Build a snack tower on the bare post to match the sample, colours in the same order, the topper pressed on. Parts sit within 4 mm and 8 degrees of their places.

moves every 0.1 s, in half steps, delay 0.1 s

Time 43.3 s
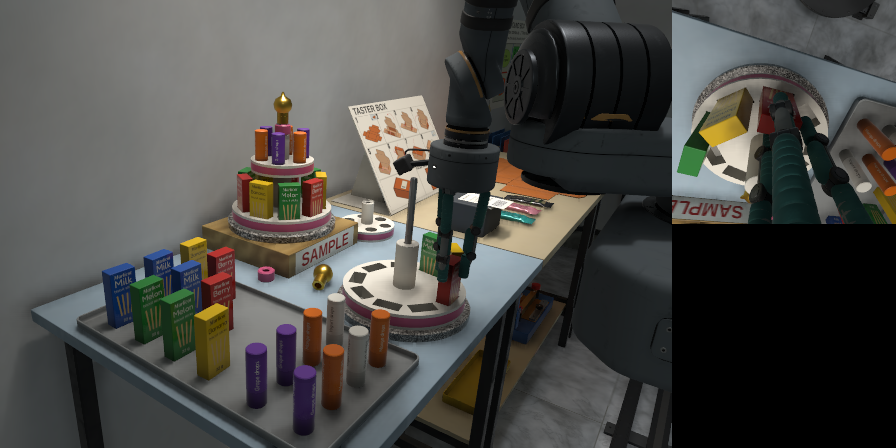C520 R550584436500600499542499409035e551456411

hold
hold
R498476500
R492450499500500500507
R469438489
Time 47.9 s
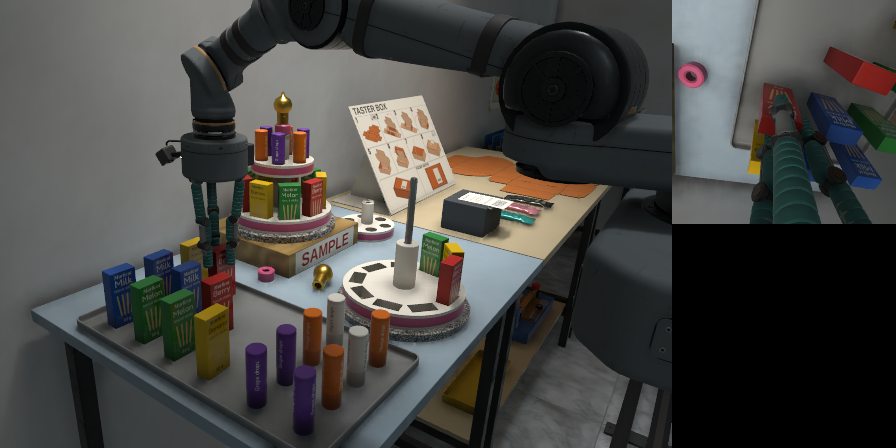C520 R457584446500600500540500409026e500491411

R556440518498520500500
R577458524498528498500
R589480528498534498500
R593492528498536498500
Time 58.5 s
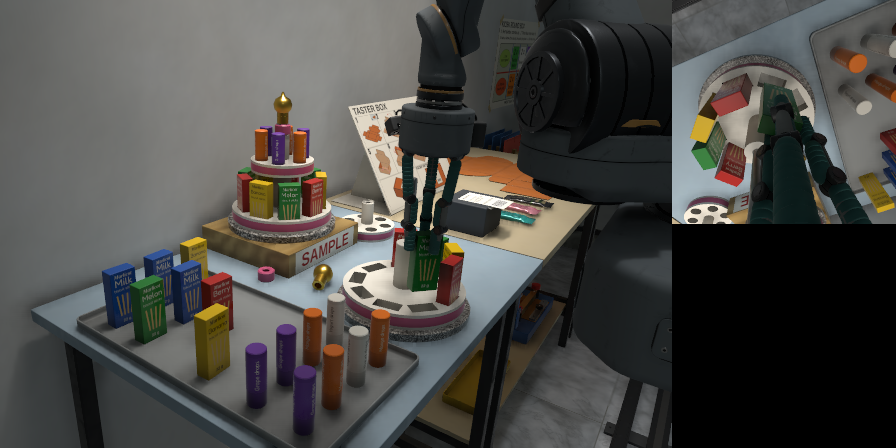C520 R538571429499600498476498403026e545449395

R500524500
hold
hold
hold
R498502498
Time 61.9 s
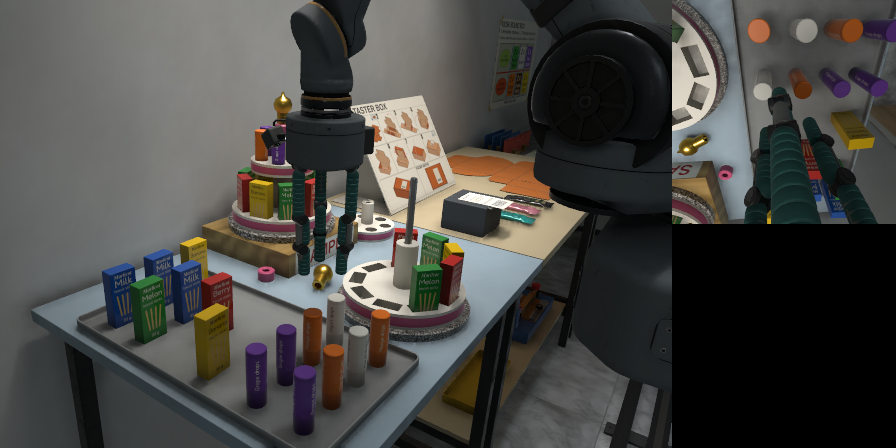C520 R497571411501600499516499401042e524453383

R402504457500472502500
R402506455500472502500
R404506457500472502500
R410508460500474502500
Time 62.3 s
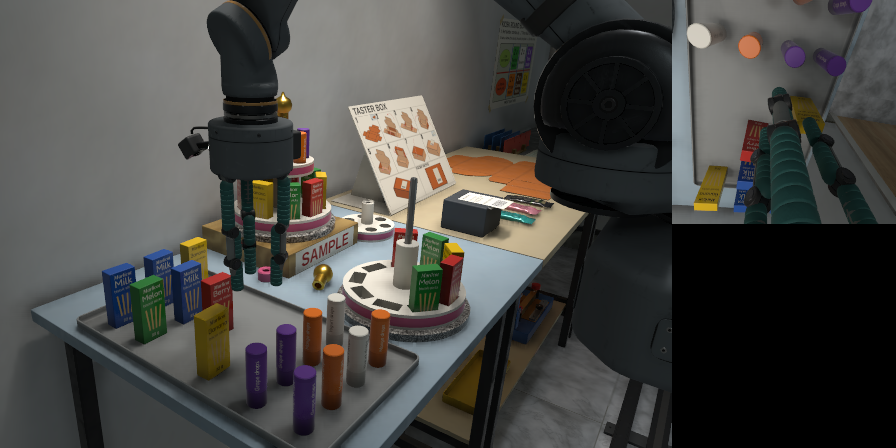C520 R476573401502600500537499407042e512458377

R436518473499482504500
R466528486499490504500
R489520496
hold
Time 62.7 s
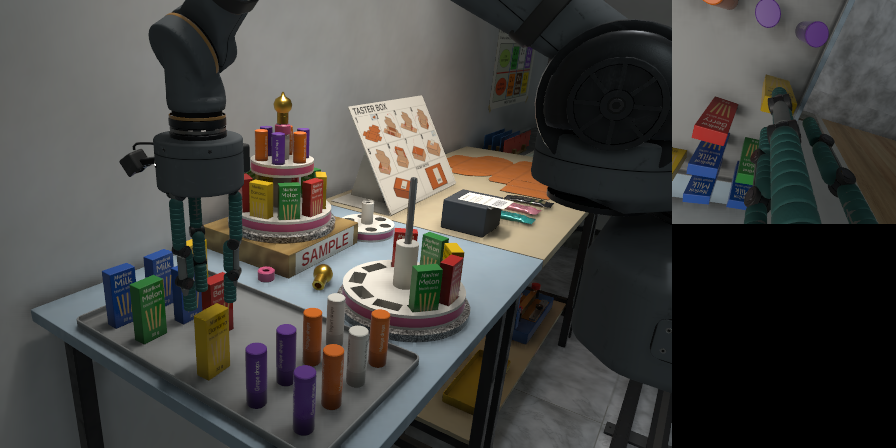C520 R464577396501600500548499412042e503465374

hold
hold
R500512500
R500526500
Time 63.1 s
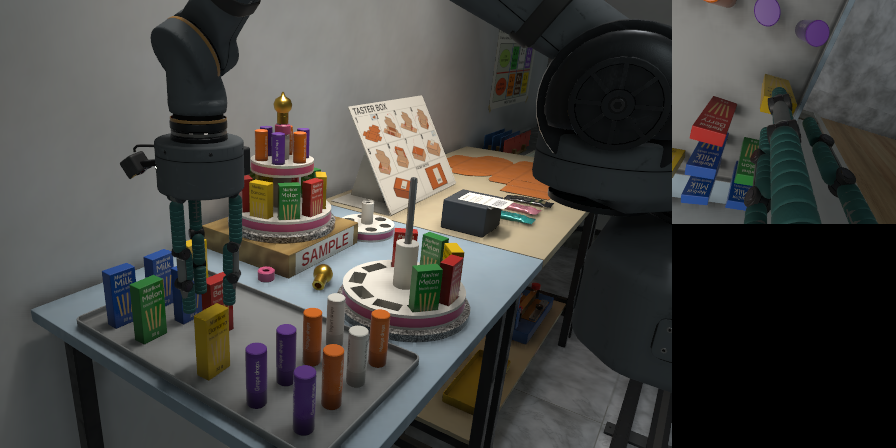C520 R464577396500600500547499412042e503465374

R500536502
R500538500
R500532500
R500524500500502500500
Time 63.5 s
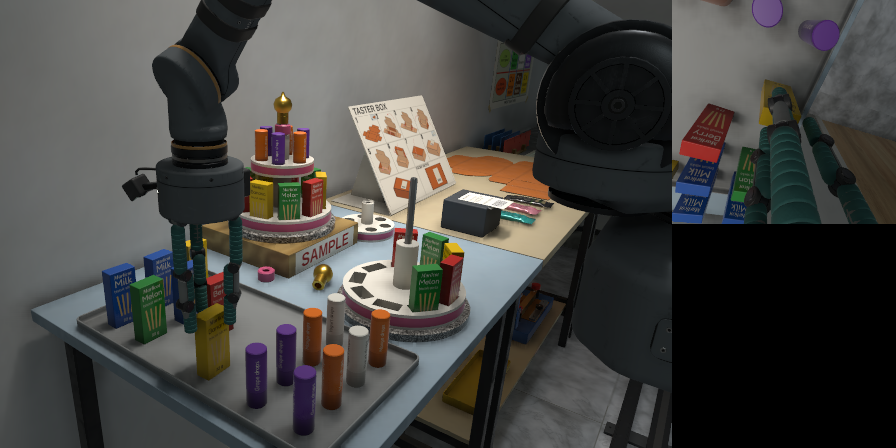C520 R464585396501600499547499412042e500469376

R502514500
hold
R500500500
R500500500500500500480
hold
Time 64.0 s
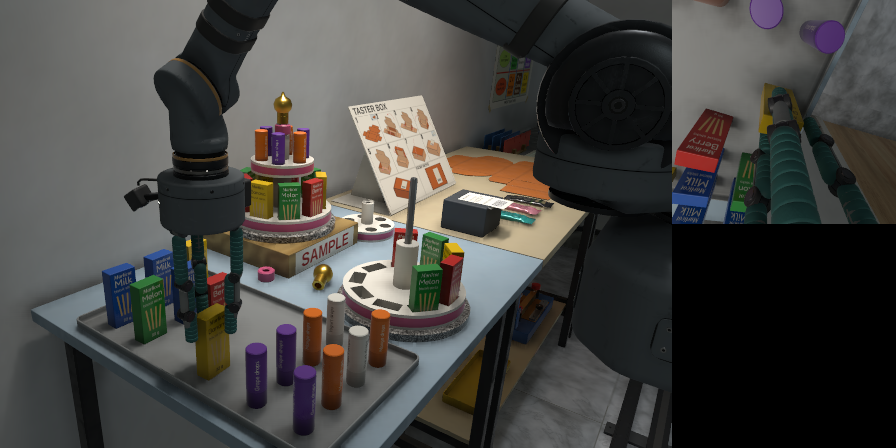C520 R464587396501600499547499412042e499471376

hold
hold
hold
hold
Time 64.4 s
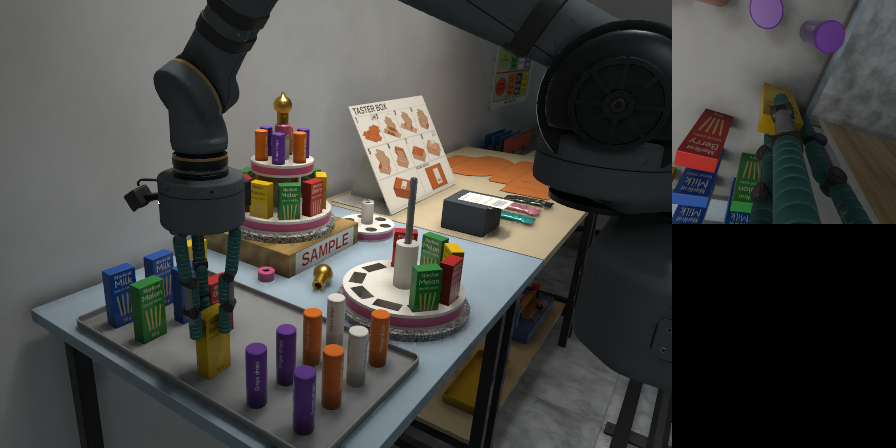C520 R464587396501600499547499412027e499472376

hold
hold
R500476502
R505454507
R522440524500504500500
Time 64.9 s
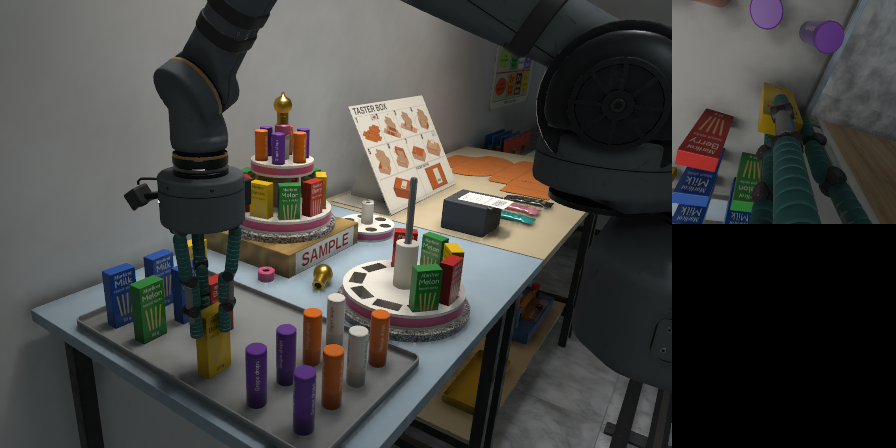C520 R464586397501600499547499412026e500470376

R542442548500508500500
R555460568498510500500
R564484578498512498500e537488543
R567494581500512498500
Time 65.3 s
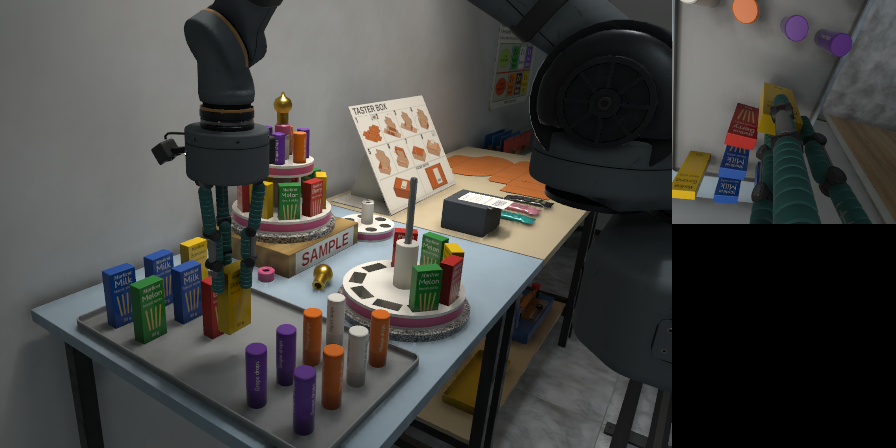C520 R472574406500600499542500409026e508461380

R567494581500512498500
R569492583500514498500
R569494583500514500500
R567494581500512500500
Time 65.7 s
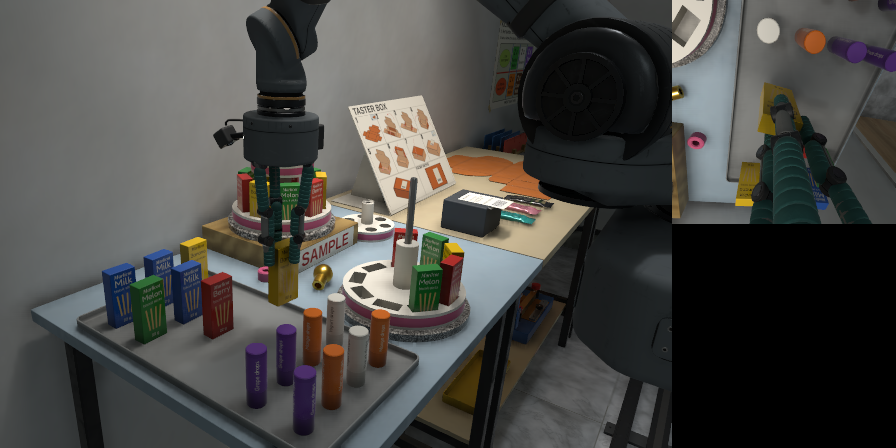C520 R487573423501600499533499406026e516460391

R567494581500512498500
R567494581502512498500
R567494581502512500500
R567492581500514500500
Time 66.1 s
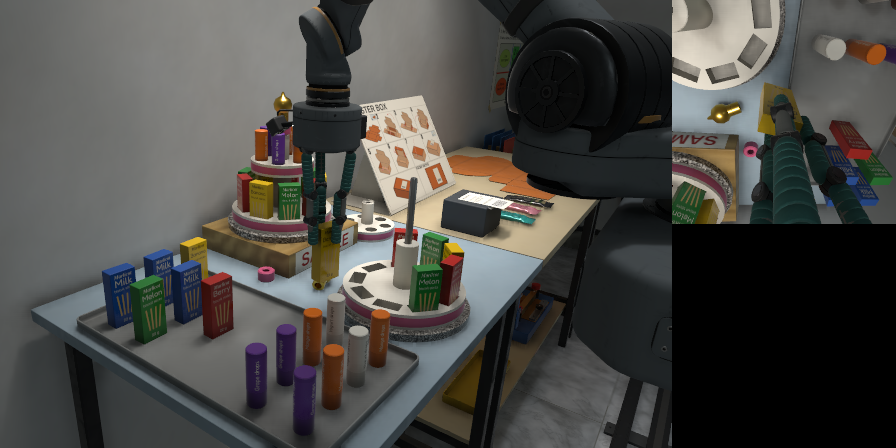C520 R502571441501600499524499403026e525460403

R567494581500514500500
R566500578500512500500
R559508571500510500500
R538522547502508498500
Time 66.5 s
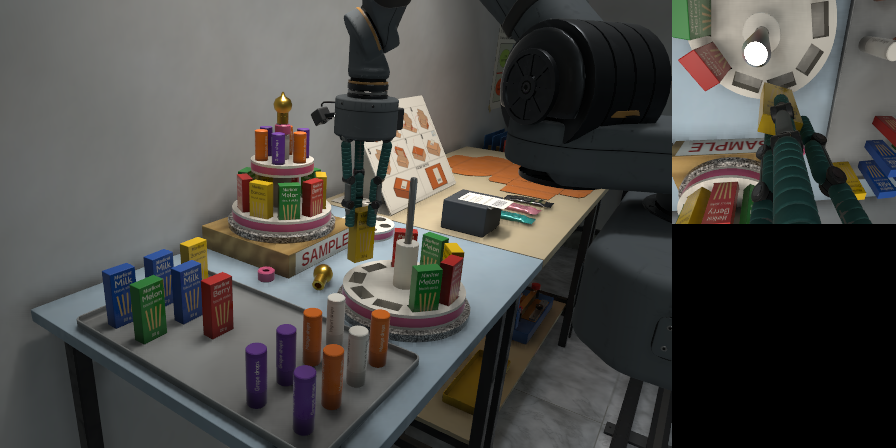C520 R517570458500600498514498401026e533461415

R517534521502504498500
R505524505
hold
hold
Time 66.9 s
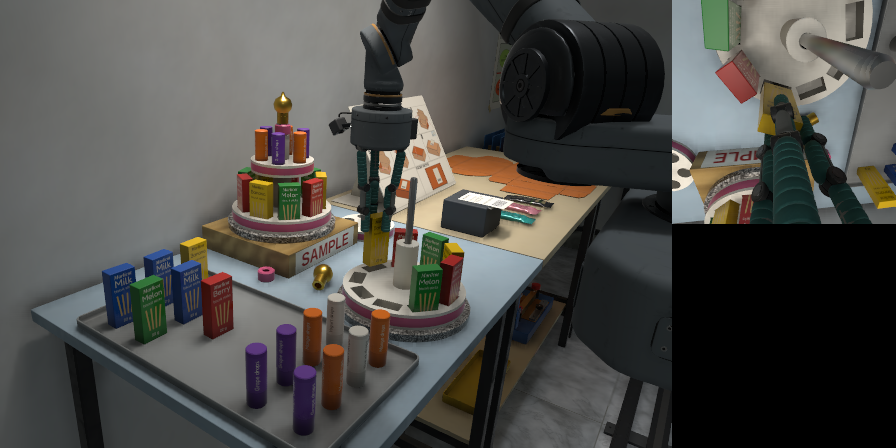C520 R522576465501600499511498401026e536465422

hold
hold
R498504500
R498508500
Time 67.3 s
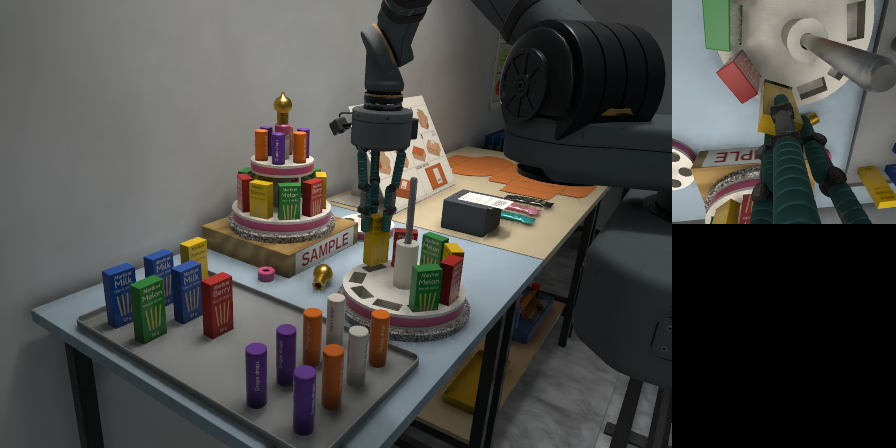C520 R522576465501600499511499401026e536465421

R498510500500500502500
R500510500
R500512498
R500512500
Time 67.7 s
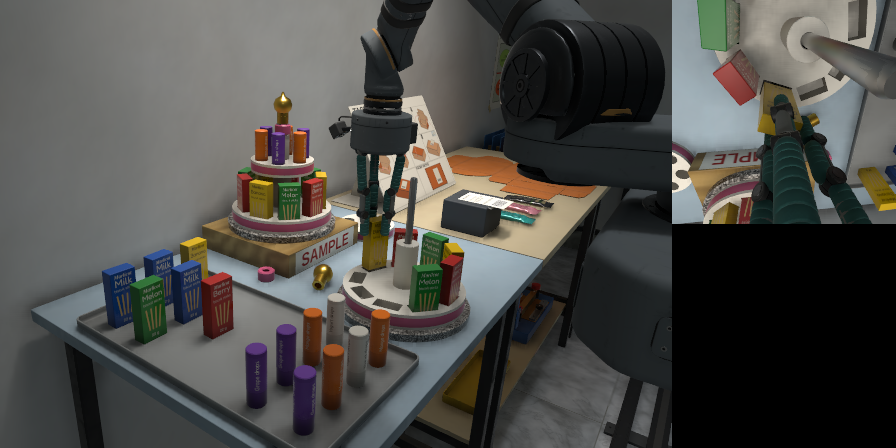C520 R522578465500600499511499401026e536466422

R498510500
R500510500
R500512500
R500512500
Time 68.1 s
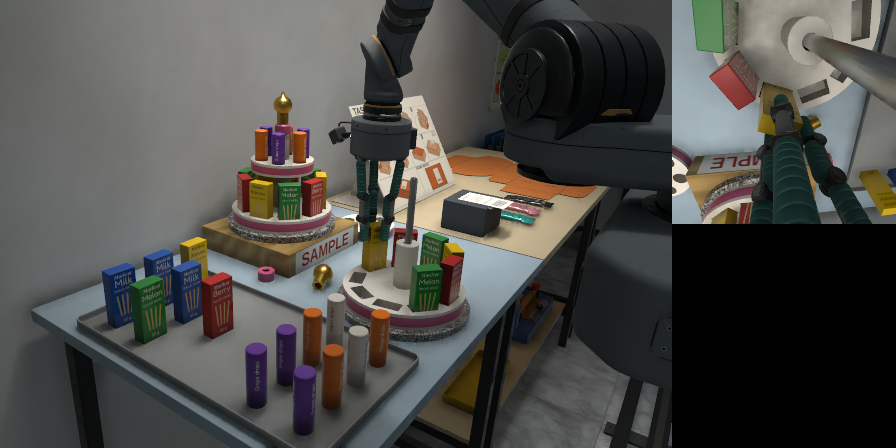C520 R522580465500600499511499401026e535468423

R500510500
R500510500
R500510498500500500510
R498508500500500500508
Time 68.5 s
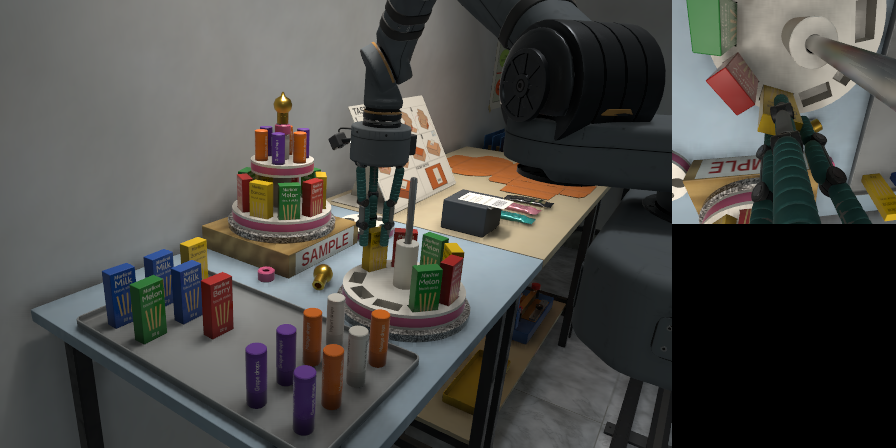C520 R522583465500600499511499401026e535469424

hold
hold
hold
hold
R500476500
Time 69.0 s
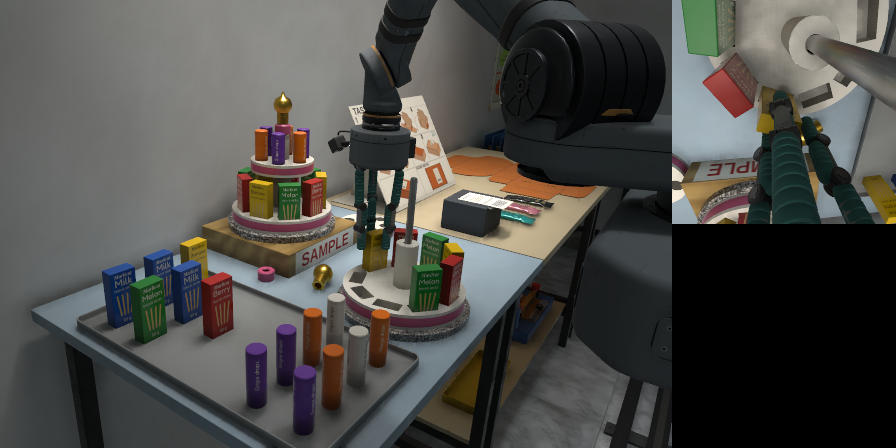C520 R522584465500600499511499401034e535470424

R494452499500496500511
R474440496502486500500
R452442494502476500500
R436464493502468500500
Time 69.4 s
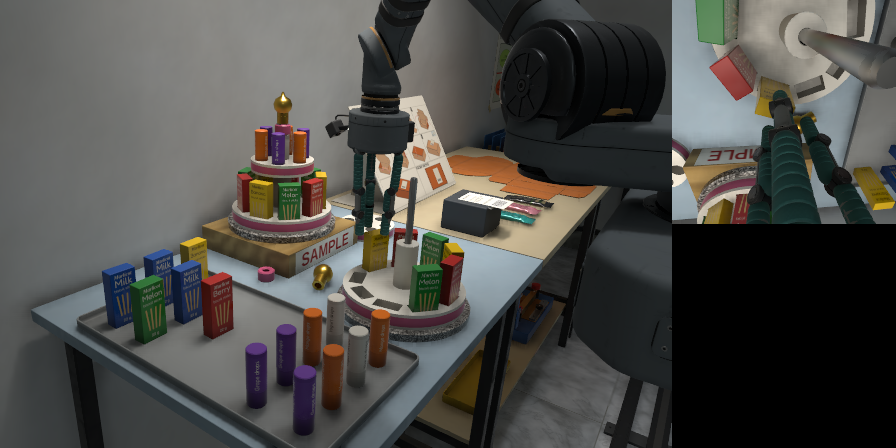C520 R520575465500600500516500401039e535465421

R432488494504464501500
R432500494504464503500
R432502494506464503500
R432504494506464503500
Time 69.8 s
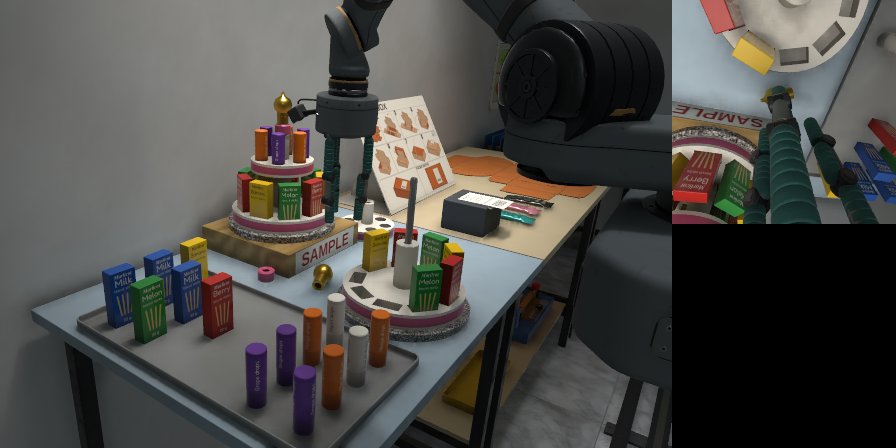C520 R505570463499600502540502409045e528464417

R428504494506464503500
R430504494504464503500
R432504494504464503500
R432502494506464503500
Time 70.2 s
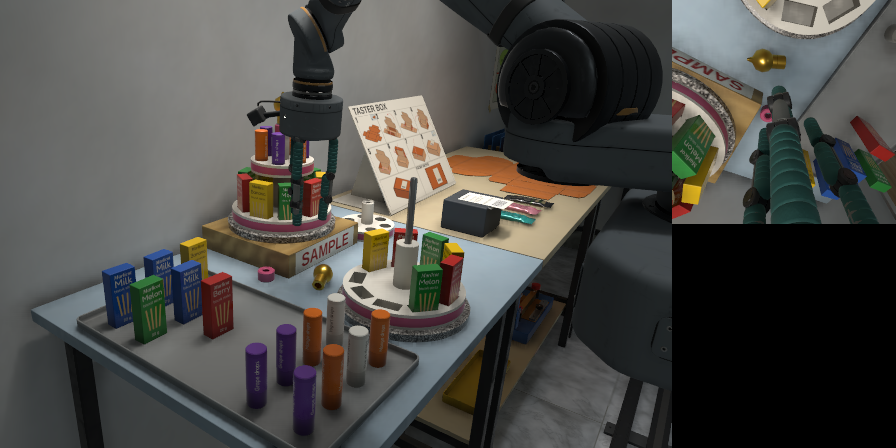C520 R490571462497600505564506423045e520467416

R430502492506464503500
R430502492506464503500
R430504494506464503500
R430504494506464503500
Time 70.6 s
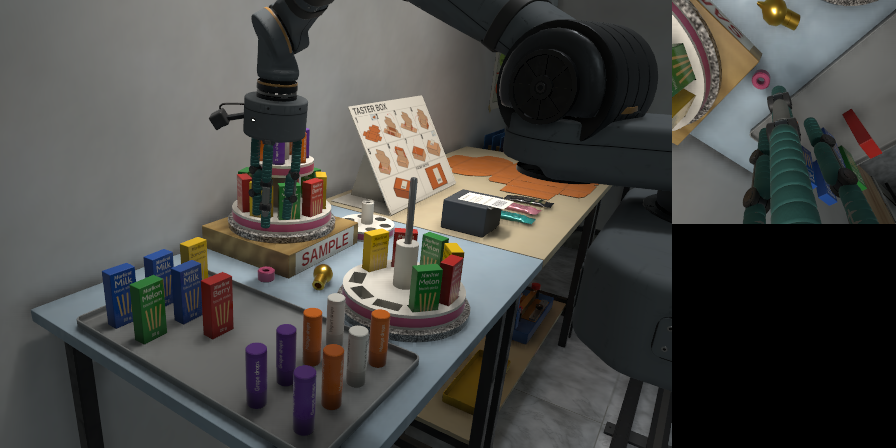C520 R475572461494600507583509444045e513472415

R430504494506464503500
R430504494506464503500
R432504494504464503500
R432504494504464503500
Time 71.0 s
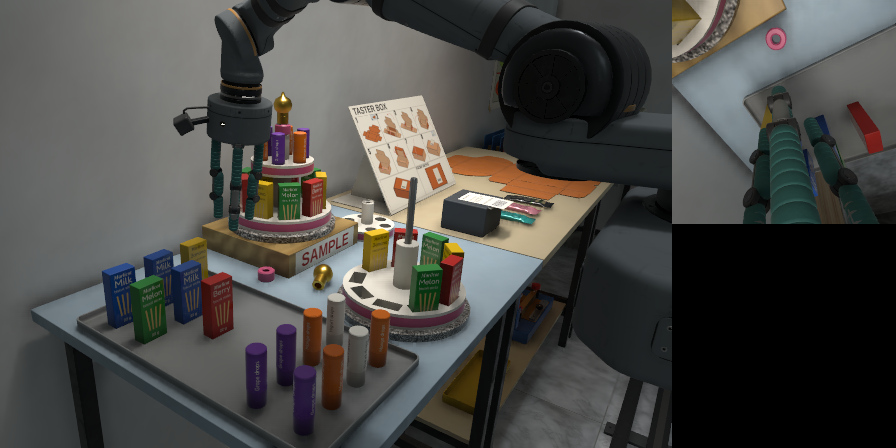C520 R459573459491599509595511469045e506479415

R436506495503468505500
R452516496504476503500
R472526497502486502500
R488520500500494502500
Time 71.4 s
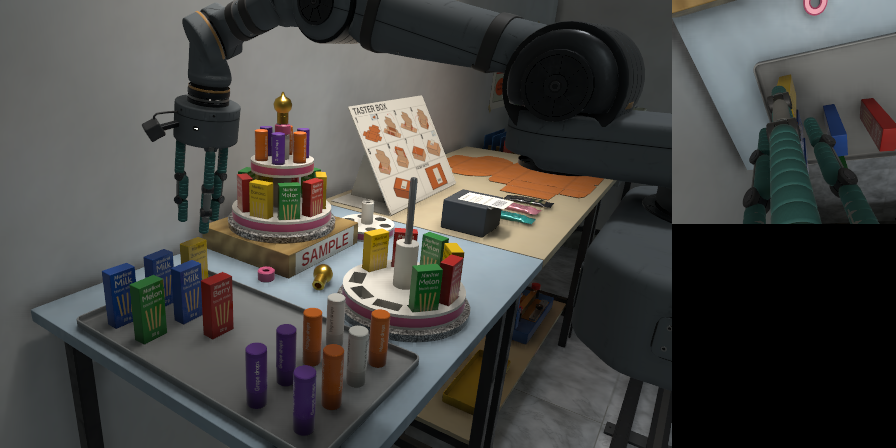C520 R447574458488599508599512493045e501491416

hold
hold
hold
R498512500
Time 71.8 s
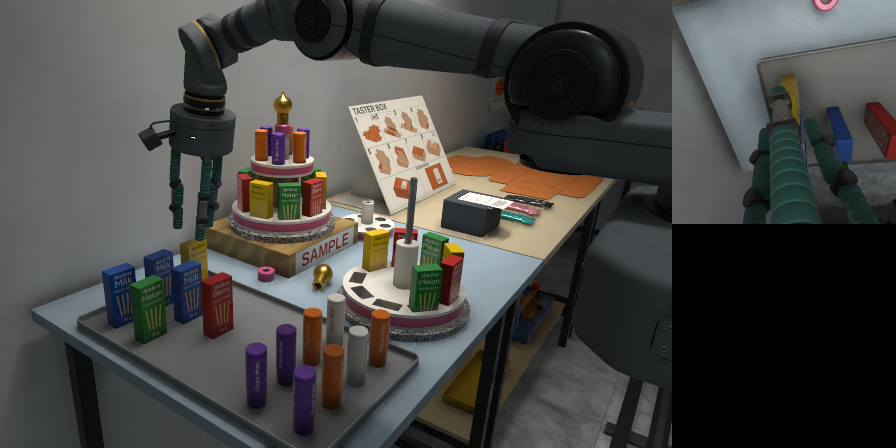C520 R445577458487599508599513496045e501494417

R498526500500502500500
R498536500
R498538500500502500500
R500534500
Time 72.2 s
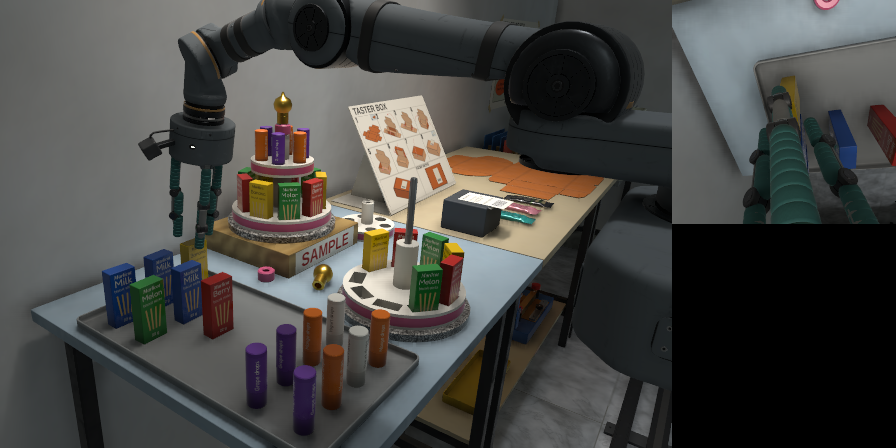C520 R445582458488599508599513495045e500497417

R500526500
R500514500
hold
R500500500
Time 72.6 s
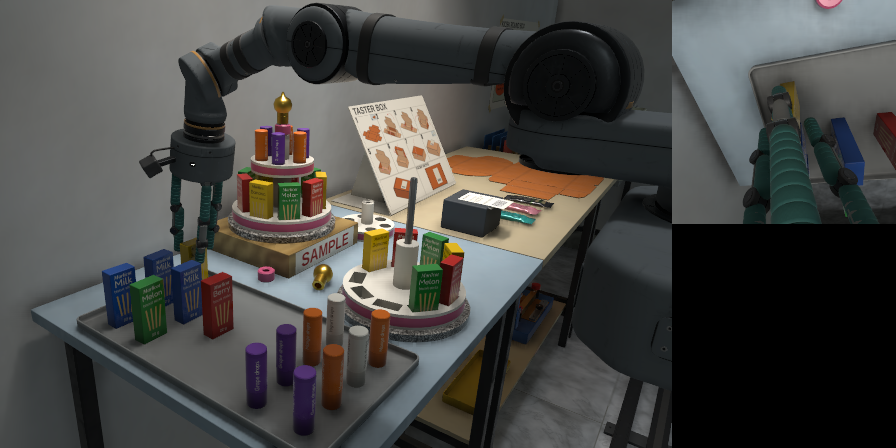C520 R445588458488599508599513494045e500501417

R500500500500500500477
hold
hold
hold
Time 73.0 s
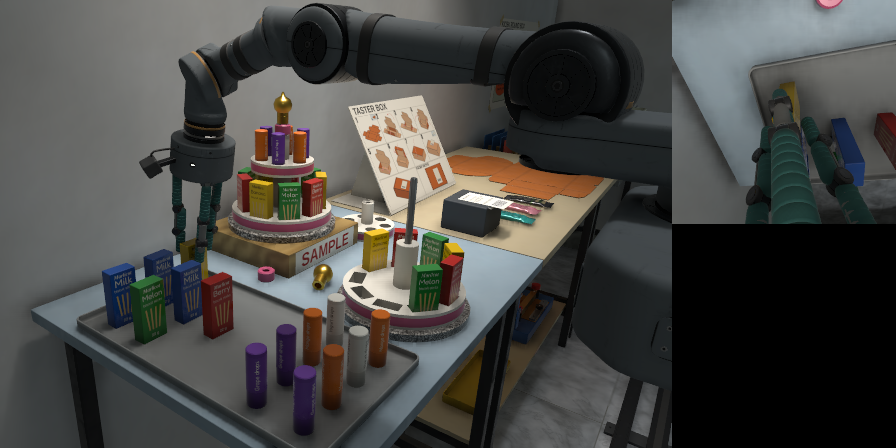C520 R445588458488599508599513494035e500501417

hold
hold
hold
hold
R502476498
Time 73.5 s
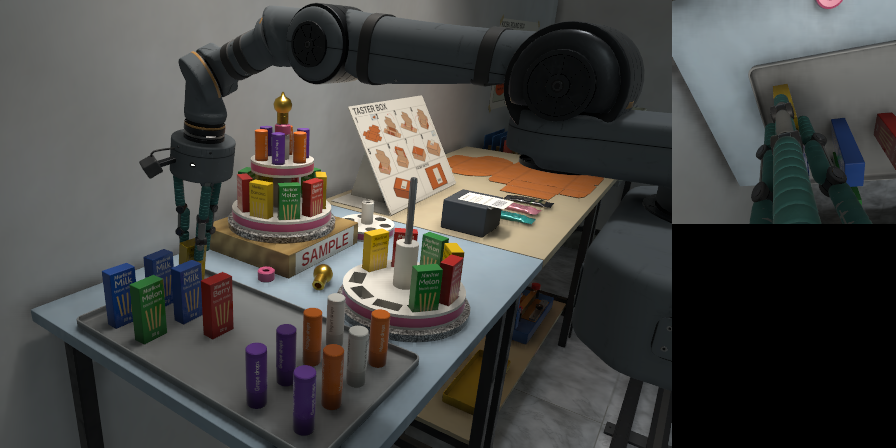C520 R445588458488599508599513494026e500501417

R507450497502496500500
R526440492502482500500
R547446484500470498500
R560464482501466496500
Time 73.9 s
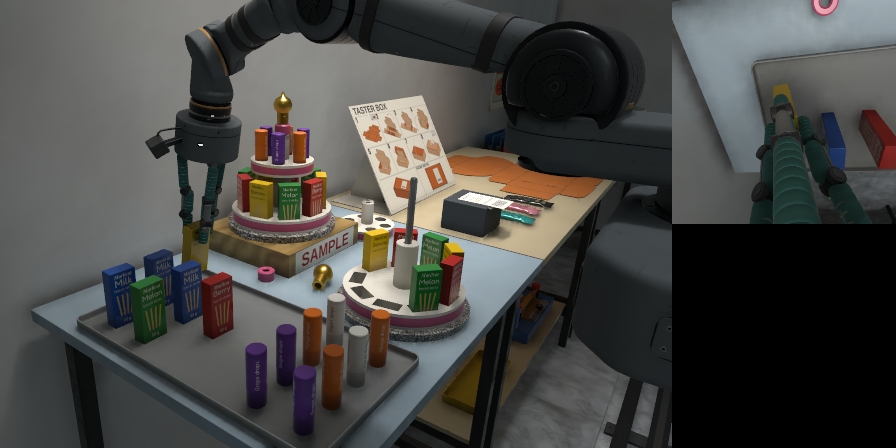C520 R448578457486599508599514504026e501489416

R563484478501464494500
R563494478499462494500
R560496480499462494500e524466492
R560496482501462494500e524466492
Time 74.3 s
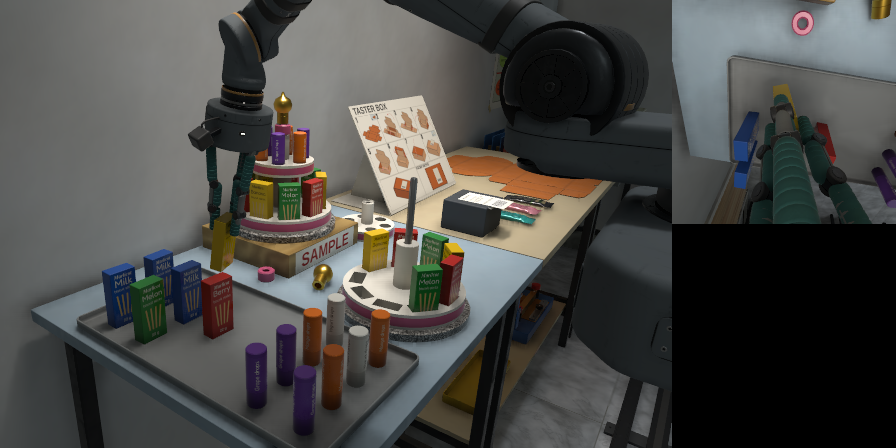C520 R462574452487599505594511531026e508473414

R561498478501462494500
R560498480501462494500
R562496482499462494500
R562496482499462494500
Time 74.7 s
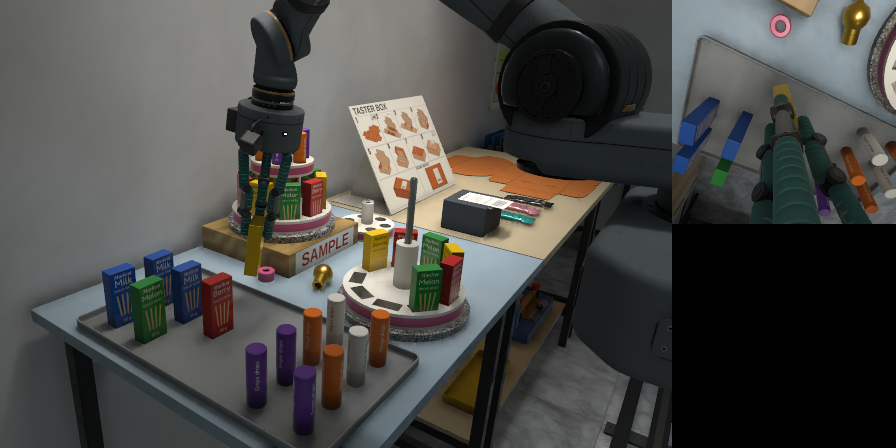C520 R475573448488599503582508557026e514464412

R560496480501462494500
R558496480501464494500
R560496480501464494500
R560496482499462494500
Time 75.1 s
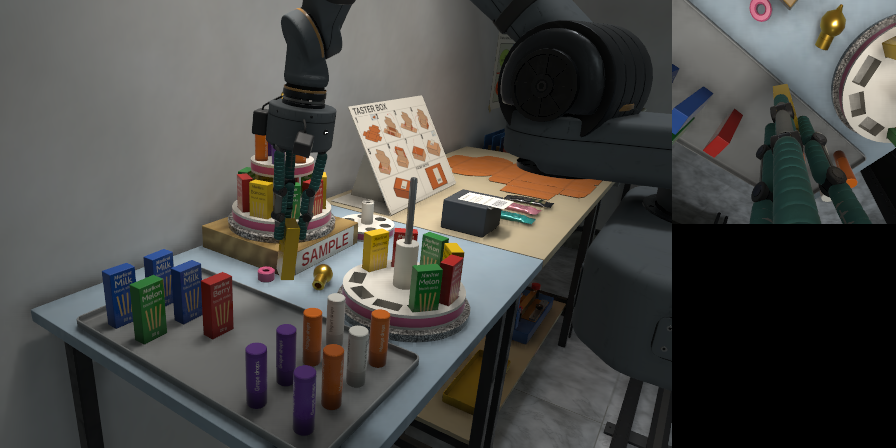C520 R488572443491600501562505578026e521458411

R560496482499462494500
R560496482501462494500
R560496482501462496500
R560496480501462496500
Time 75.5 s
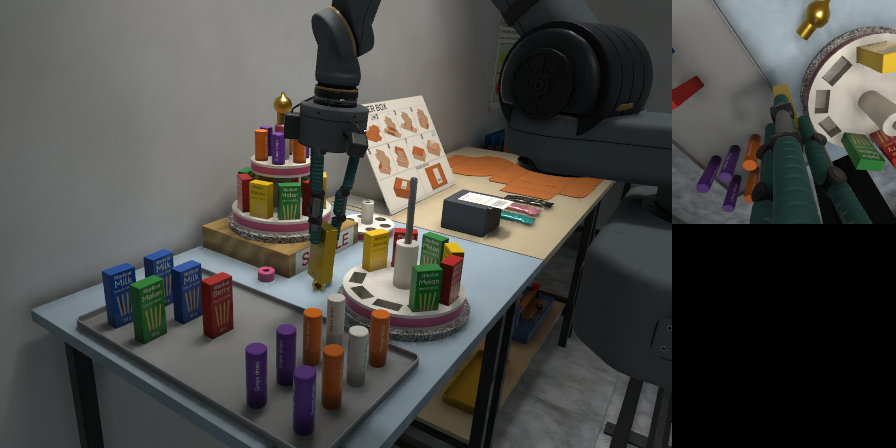C520 R501571439494600500537503593026e527452410

R560496482501464494500
R560496482499462494500
R558498480499462494500
R560502480501464494500
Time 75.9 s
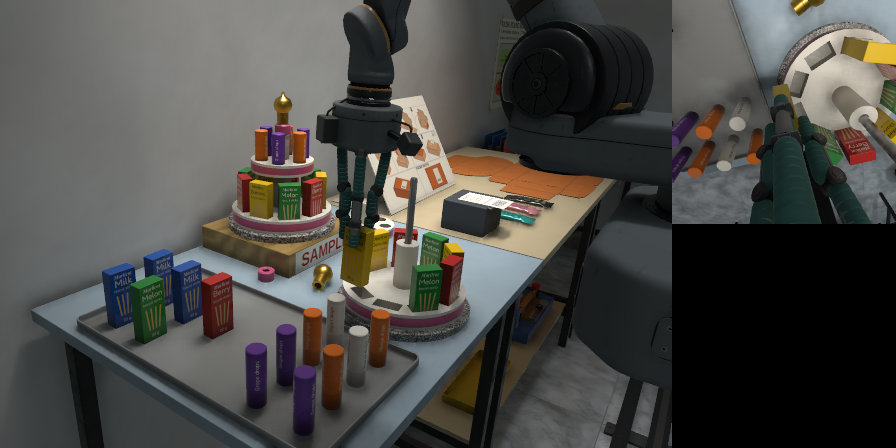C520 R514570435497600499509502600026e533448409

R556508483501466496500
R539522488501476496500
R519534493501486496500
R507524497
